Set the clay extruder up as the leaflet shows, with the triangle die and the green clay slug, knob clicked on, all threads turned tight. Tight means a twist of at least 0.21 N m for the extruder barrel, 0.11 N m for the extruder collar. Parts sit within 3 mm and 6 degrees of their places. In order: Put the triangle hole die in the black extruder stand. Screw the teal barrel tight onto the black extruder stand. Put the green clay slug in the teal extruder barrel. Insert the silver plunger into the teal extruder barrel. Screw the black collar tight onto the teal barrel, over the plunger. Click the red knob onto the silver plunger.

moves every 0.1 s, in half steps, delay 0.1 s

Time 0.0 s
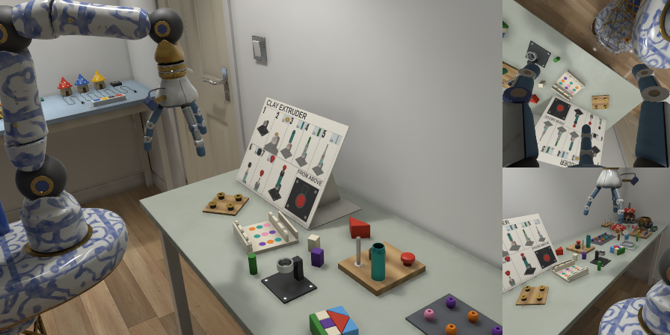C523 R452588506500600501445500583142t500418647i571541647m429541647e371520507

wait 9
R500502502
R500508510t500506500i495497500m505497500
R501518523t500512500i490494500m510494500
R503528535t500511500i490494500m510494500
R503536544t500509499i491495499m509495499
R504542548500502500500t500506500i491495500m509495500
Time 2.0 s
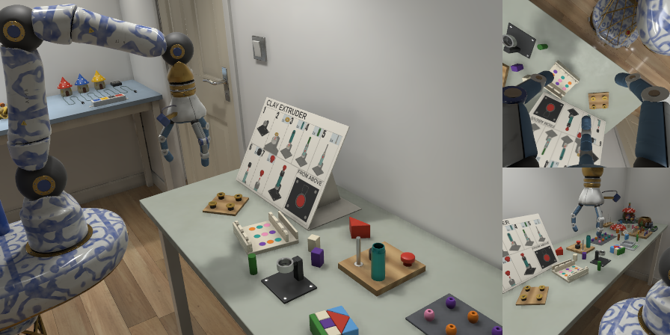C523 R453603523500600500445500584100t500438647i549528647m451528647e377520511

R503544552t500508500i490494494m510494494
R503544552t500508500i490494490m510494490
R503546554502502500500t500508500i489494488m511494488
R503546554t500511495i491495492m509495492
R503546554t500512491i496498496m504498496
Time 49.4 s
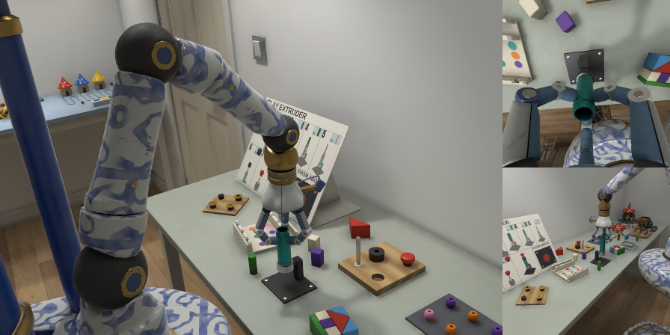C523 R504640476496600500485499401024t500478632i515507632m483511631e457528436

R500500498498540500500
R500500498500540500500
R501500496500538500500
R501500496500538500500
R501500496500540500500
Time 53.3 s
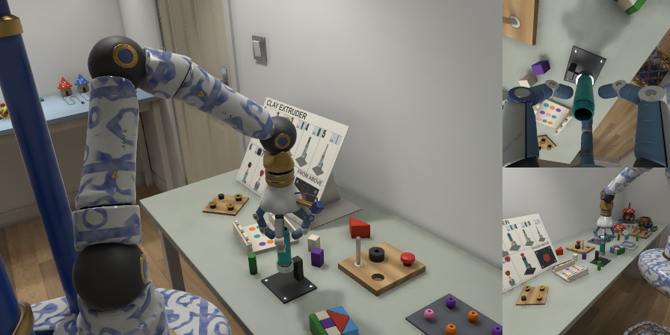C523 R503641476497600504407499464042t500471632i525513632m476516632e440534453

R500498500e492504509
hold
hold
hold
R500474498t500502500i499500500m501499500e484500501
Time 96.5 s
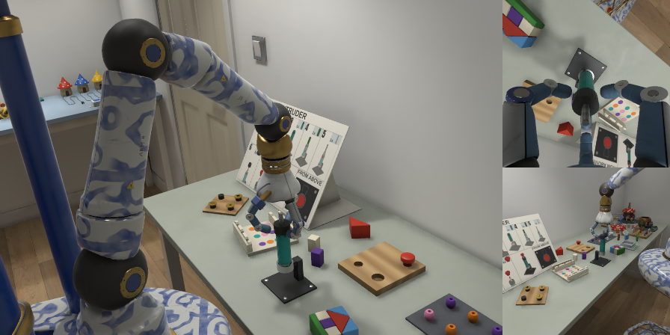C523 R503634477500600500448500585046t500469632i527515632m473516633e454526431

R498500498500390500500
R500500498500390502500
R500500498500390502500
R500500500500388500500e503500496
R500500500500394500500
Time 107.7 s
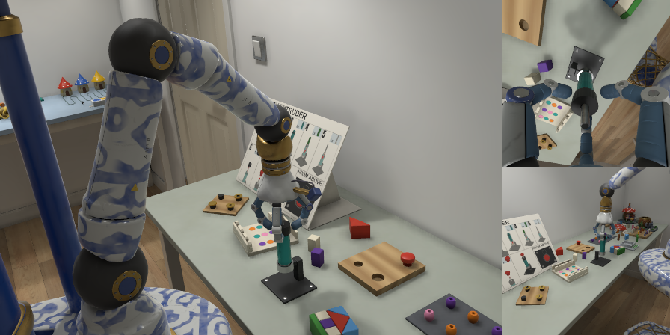C523 R503635476500600500410500456046t500469632i527516632m473516632e457525428

R500500500500446502500e535504471
R500498500500462500500e548508457
R502496498502478498500
hold
hold
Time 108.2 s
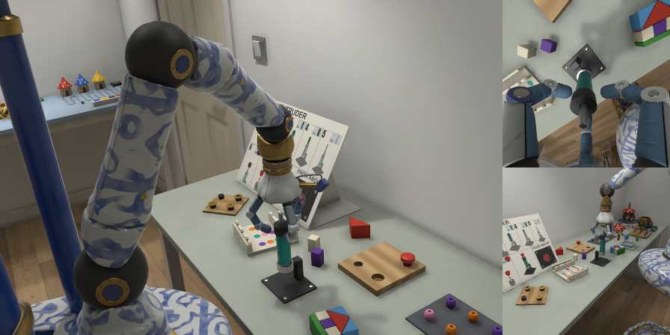C523 R503635476500600500435500424046t500469632i527516632m473516632e465526421

R500500502
Rt500501500i498499500m502498500
Rt500504500i496497500m504497500
R500500500500502500500
R500500500500504500500t500503500i496498500m504498500
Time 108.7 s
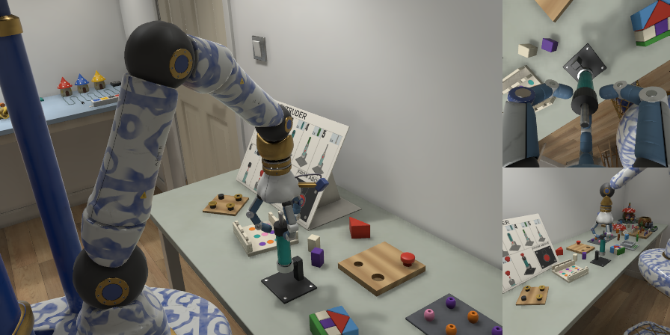C523 R503635476500600500435500424041t500471632i524514632m475514632e465526421

Rt500505500i496498500m504498500
R500500500500504500500i496498500m504498500
R500500498500506500500t500499500i496498500m504498500
R498500498500520500500t500499500i500499500m500499500
R498500500500542500500t500504498i495497497m505496497
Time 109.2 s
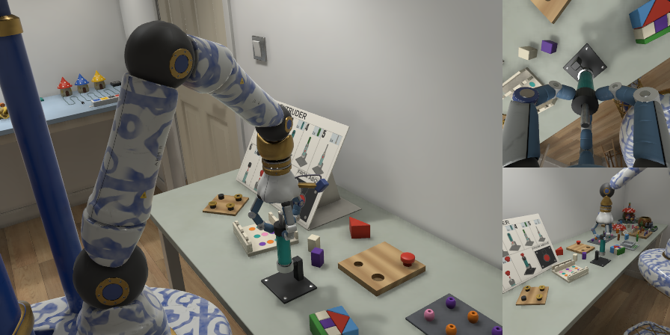C523 R503635476500600500431500428033t500474633i520512633m480512633e465526421

R500500500500572502500t500510495i489494493m511494493
R500500500500596502500t500512493i485492490m515492490
R500500502500608500500t500511494i487493491
R500498502498610500500
R500498502500610500500t500510495
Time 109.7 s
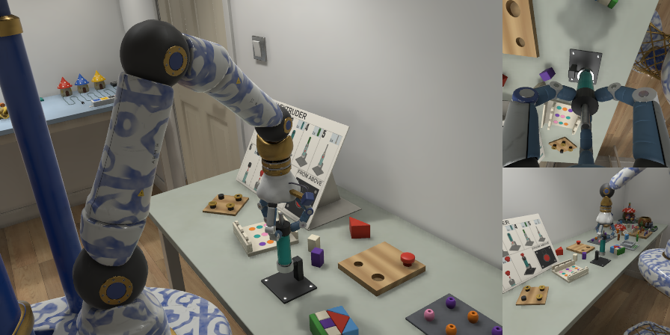C523 R503635476500600501400500498030t500476632i519511631m480511632e463526423

R500500502500610500500
R500500500500610500500
R502500500500610502500
R502500500500610502500
R502500500500610500500
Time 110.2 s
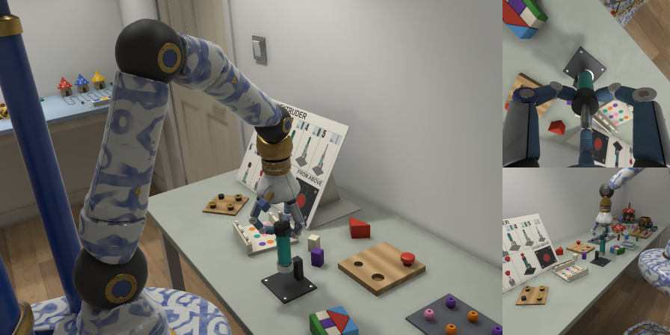C523 R503635477500600500437500578030t500476632i519511632m480511632e460526426

R502500500498610500500
R502500500500610500500
R502500498500610500500
R502500498500610500500
R502500498500610500500
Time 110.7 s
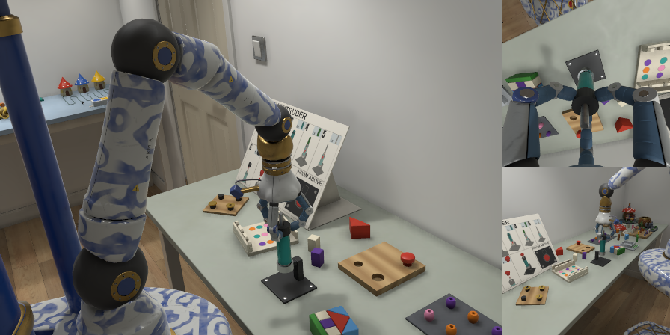C523 R503635477500600500534500594030t500476632i519511632m481512632e458526428

R502500498500610500500
R502500498500610500500
R503500496500610500500
R503500496500610500500i487492492m513491491
R503500496500610500500
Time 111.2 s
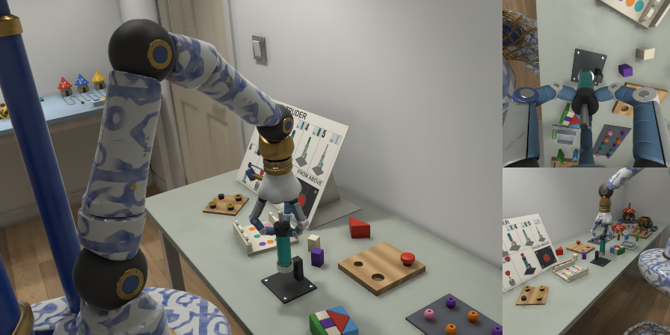C523 R504635477500600500599500510030t500476632i519511631m481511632e457526431

R501500496500610498500
R501500496500610498500
R501500496500610500500
R501498496500606500500
R501498496498582500500
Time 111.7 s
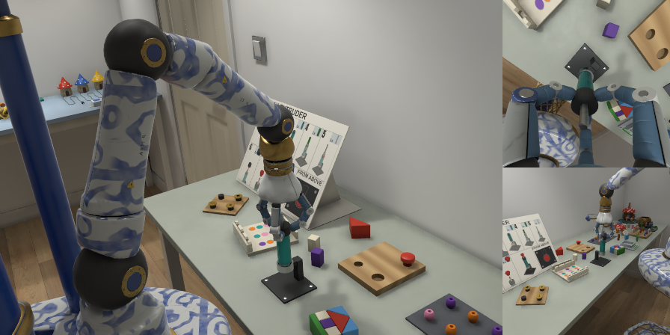C523 R504635476499600500561501421030t500475632i519510632m481511632e454526433

R500498498500556500500
R500500498500542500500
R500500498500538498500
R500498498498530500500
R502498498500520500500i485496491m511489491
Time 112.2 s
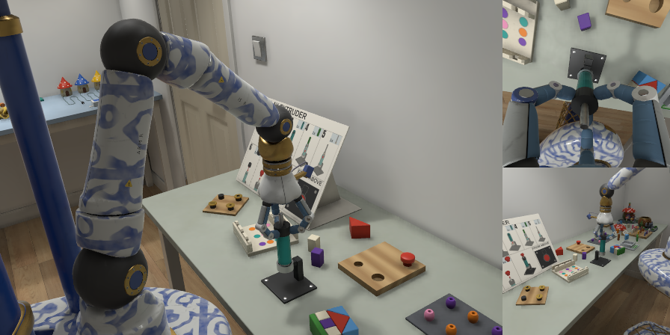C523 R503635476500600500518500402030t500475632i521508632m482513632e453526433

R500500500500492500500
Ri484497491m510487491
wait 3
Rt500506497i491498496m507493496
Rt500501500i499500500m501499500
Rt500499500i501500500m499500500
Rt500498500i501501500m498501500
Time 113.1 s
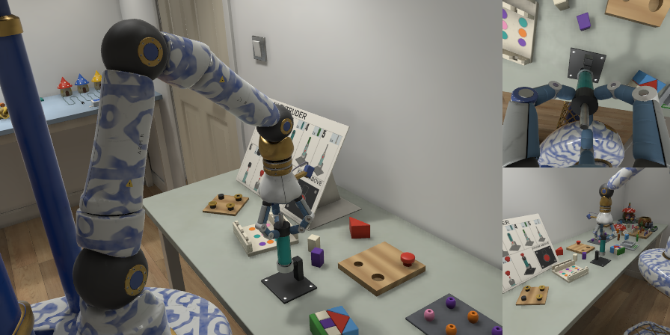C523 R503635476500600500520500402032t500474633i521509632m481513632e453526434

R500500498t500498500i501501500
Rt500497500i501502500m497501500
Rt500494501i506506500m493503500
hold
Rt500498500
Rm498500500
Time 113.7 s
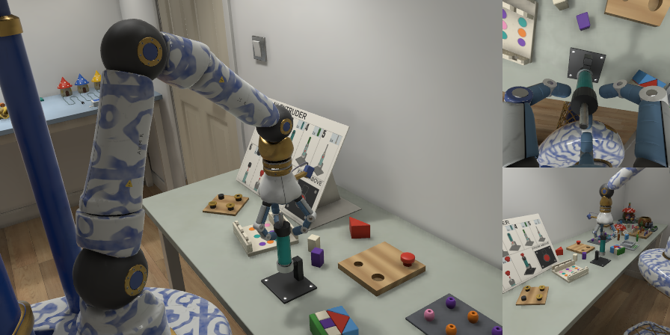C523 R503635476500600500519500402047t500467633i527514632m474516632e453526434

Ri500501500m499500500
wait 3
R500472500t500501501i499499500m501499500
R504444501t500504499i495497498m505497498
R520432502t500501499i498499499m502498499
R542436505500498500500i501501501m499500501
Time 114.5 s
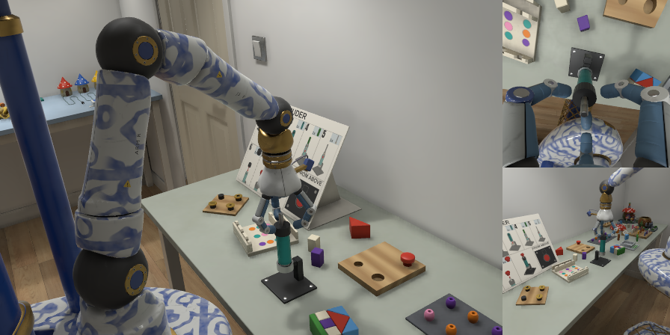C523 R504629476500600500519500402045t500469633i526515632m474515632e451525431

R572468507t500499500
R594502508500498500500m498501501
R606524510500498500500
R606530510
R604536510500496498500
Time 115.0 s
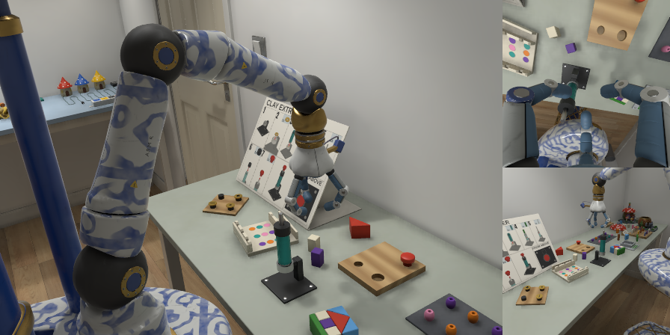C523 R523623478499600500521500402046t500469632i527515633m473515633e461530437

R604542510502496498500
R602548509
R598552508502498498500
R594556509
R592560509500498498500
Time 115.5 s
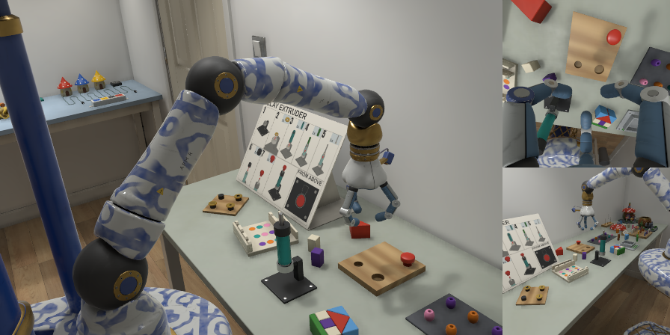C523 R551634480499600500523500403046t500469632i527516633m473515633e482547447

R588566508500498498500
R578568506
R560558506503498496500
R542544505
R522526503500498498500
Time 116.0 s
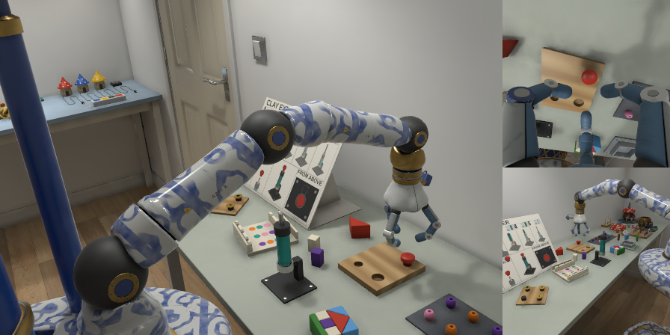C523 R572650482499600500525500403046t500469632i527516633m473515633e500572449

R510510502
hold
hold
R494514499
R490526500
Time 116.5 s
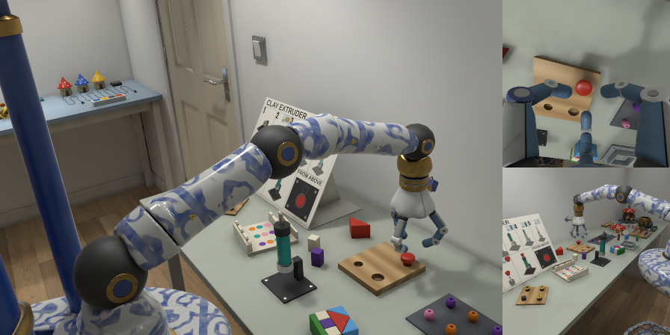C523 R575653483500600500526500403046t500469632i527516633m473515633e502577449

R492528500
R498526500
R500522500
R500520500
R498520500
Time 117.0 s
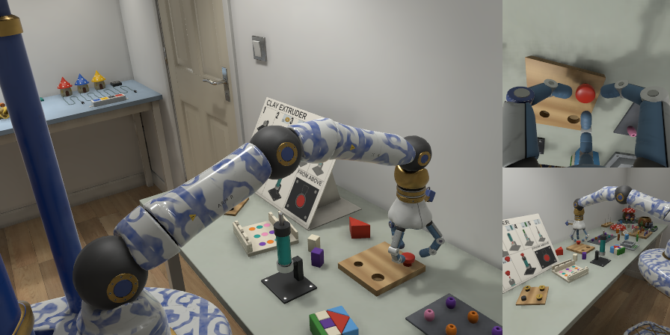C523 R574660483500600500526500403046t500469632i527516633m473515633e502578450

R500518500
R500510500
R500504500
hold
hold
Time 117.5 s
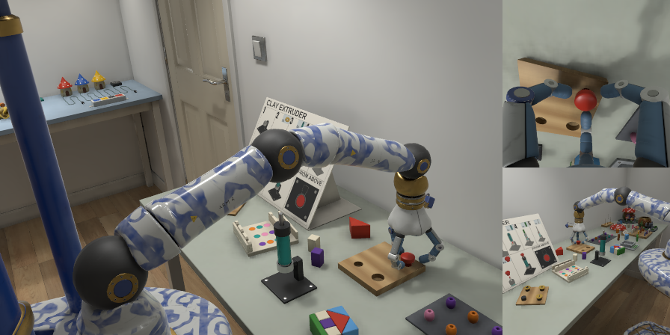C523 R574664483500600500526500403046t500469632i527516633m473515633e503579450

Rt500504500i495497500m504498500
hold
Rt500504500m504498500
Rt500505500i495497499m504497500
Ri495497500m504497500
Rt500503500m504497500
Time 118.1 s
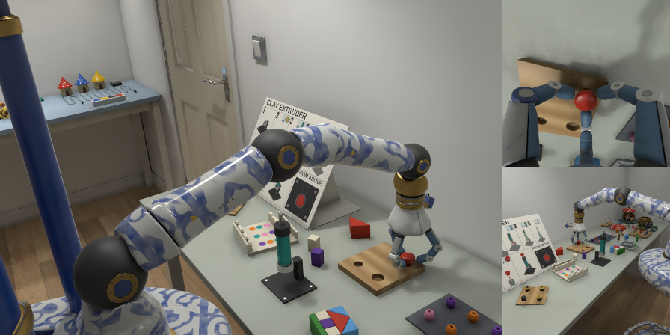C523 R574664483500600500526500403035t500474632i522512633m478513633e503579450

Rt500503500i496498500m505498500
Rt500498500i500500499m505498500
Rt500502498i494497496m505497497
Rt500512493i483490488m516491488
Rt500516490i478488483m520489483
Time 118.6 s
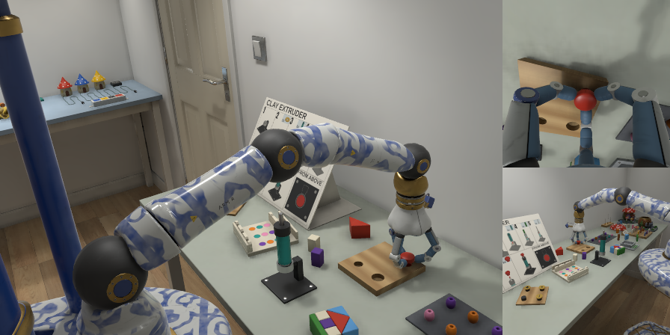C523 R574664483500600500526500403028t500476633i519511633m482510633e503579450

Rt500515491i480489485m519490485
R496486499t500514492i481489486
R490464498
R472442496
R450428496500498500500
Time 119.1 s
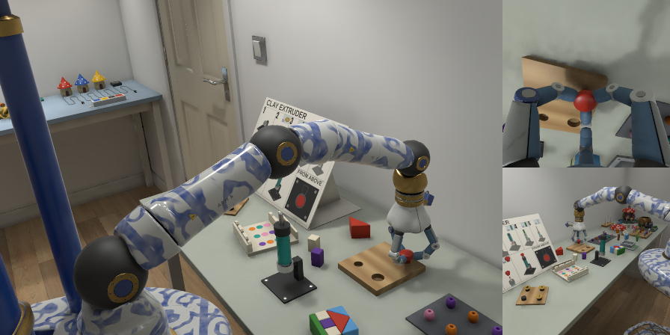C523 R573661483500600500526500403024t500478631i516510631m483509631e501576450

R436420495t500515491i480488485m519489485
R428420493500498500500t500517489i478486482m522487482
R424422492500498502500t500519487i476485479m524486479
R420424491t500520486i475485477m525486477
R418428493498498502500m525486478
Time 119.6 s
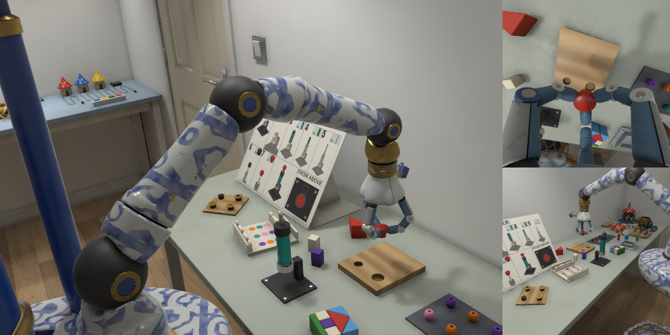C523 R558643481501600501527501404024t500478631i516509631m483509631e486552448

R416430493
R414432490500498502500
R412436490500498502500
R410440491
R406444492498498502500
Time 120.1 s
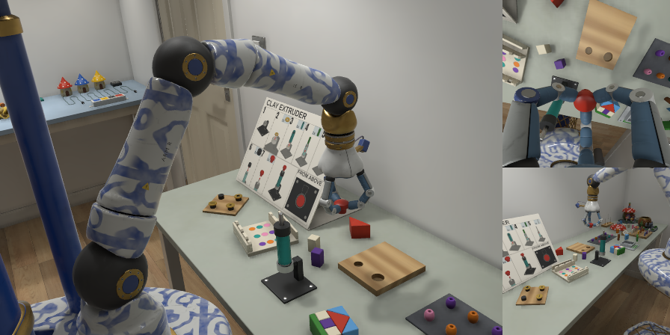C523 R536625479501600501529501404023t500479631i516510631m483509631e467533440

R404452490i476484478
R404464490500498502500
R414478492
R434490494
R458500497
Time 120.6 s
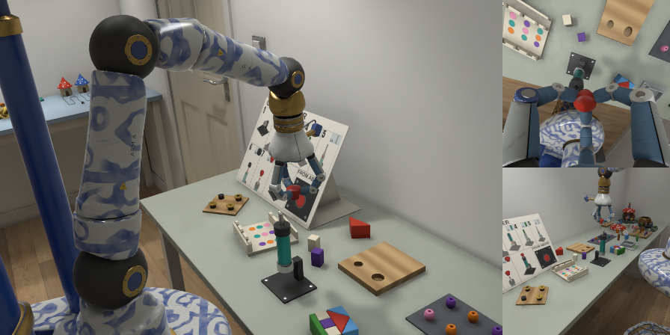C523 R509612476501600501531501405023t500479631i516510631m484509631e450523426

R482502498498498502500
R496500499
R500500500500500502500
hold
hold
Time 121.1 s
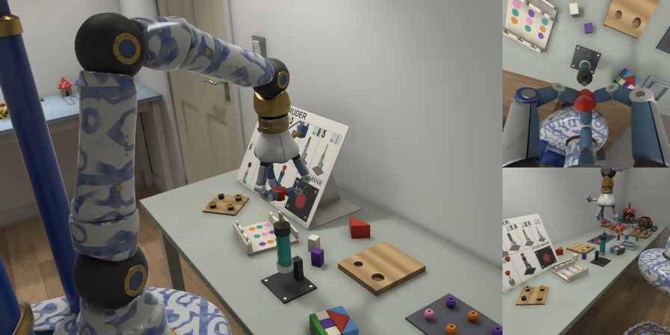C523 R503612476500600500532500405023t500479631i516510631m484509631e447522424

R500510500
R498524502
R498532502
R500532502
R500528500
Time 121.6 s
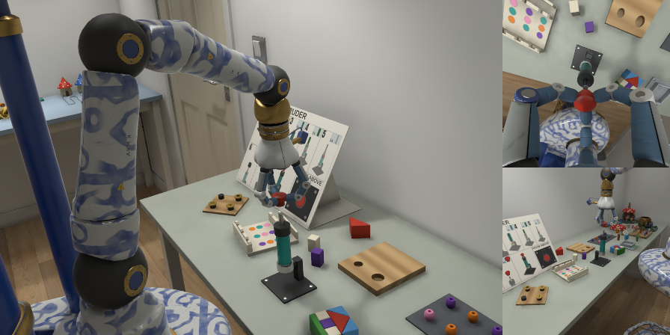C523 R503616476500600500531500405023t500479631i516510631m484509631e448523425

R500520500
R500514500
R500512500
R500508498
hold
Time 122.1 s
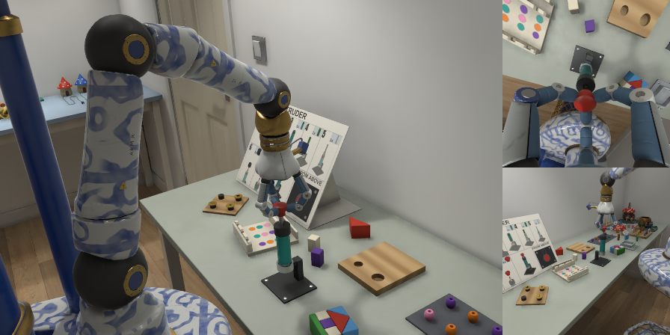C523 R503622476500600500531500405023t500479631i516510631m484509631e450523427

hold
Ri476483478m524485478
R500500500
R500504500
R500510500
R500514500
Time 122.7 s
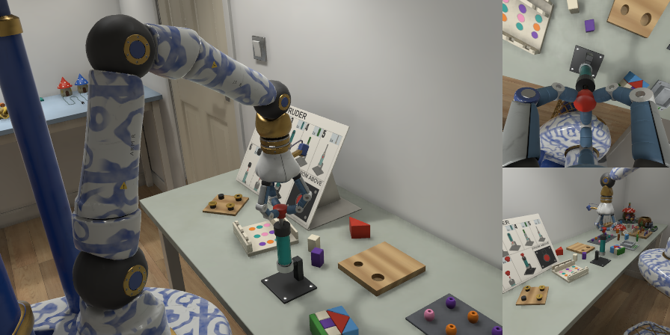C523 R503623476500600501531500405023t500478631i516509631m484509631e450523428

R498516500
R498520500
R500524500t500519488i474486478m525486479
R500526500
R500528498
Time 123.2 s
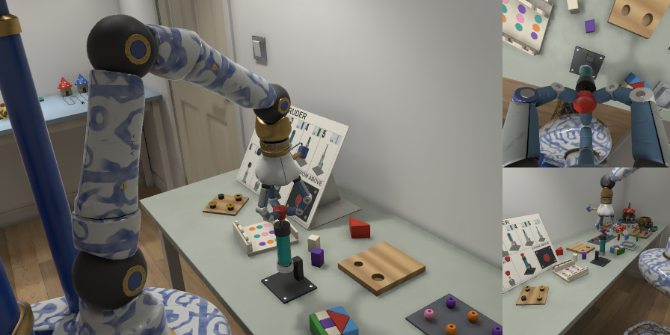C523 R503625476501600501531501405023t500478629i516509629m484509629e450524428

R500528498
R498530498
Rt500518491i475485481m524486482
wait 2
R500520500t500510497i486492493m514492493
R500514500t500501500i498499501m502499501
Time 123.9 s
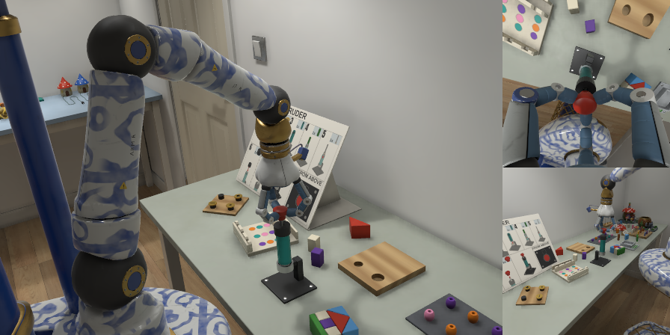C523 R503625476501600502531501405023t500478628i516510628m484509628e450524428

R500508500t500499499i499500500m501500500
R498502498t500499500i499500500m501500500
R500502500t500499500i500501500m500501500
Rt500498500i501501500m499501500
Rt500492505i509505504m491506504
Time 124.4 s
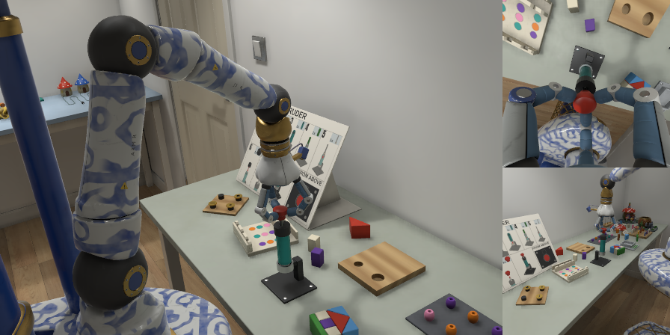C523 R503625476500600501531501405028t500476628i517511629m482510629e450524428

Rt500487510i515508509m486509509
hold
Rt500496503i507503504m494503504
R500496500i501500501
R500476500t500502499
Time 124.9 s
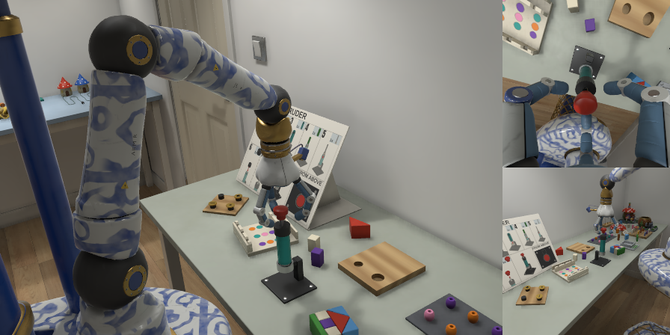C523 R503625476500600500531500405057t500463637i532518637m469518637e450524428

R498450498
R490424490t500500501
R480410479t500499501
R468408467
R462418459
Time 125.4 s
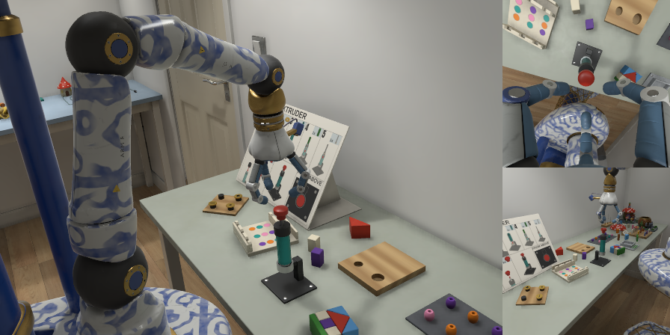C523 R500608473501600501531501405056t500464637i531518637m469518637e446521421

R463448462
R468482469498500502500
R481500482
R493502492
hold
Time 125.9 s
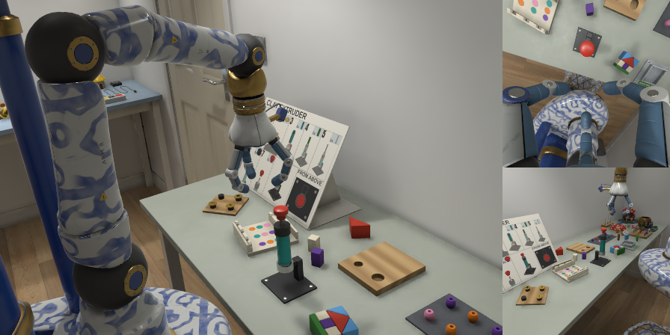C523 R492599465500600500531500405056t500464637i531518637m469518637e438519408

R500500500
hold
hold
hold
hold
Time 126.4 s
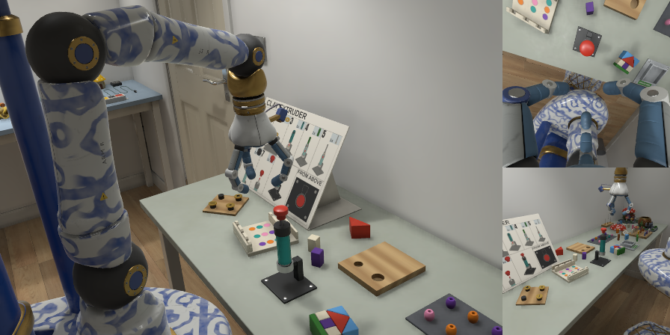C523 R492599465500600500531500405056t500464637i531518637m469518637e438519408

hold
hold
hold
hold
hold
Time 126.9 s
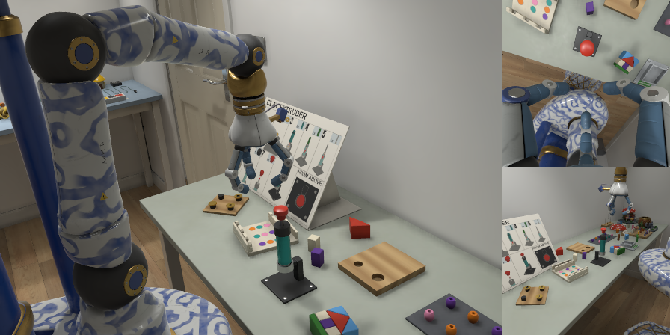C523 R492599465500600500531500405056t500464637i531518637m469518637e438519408

done
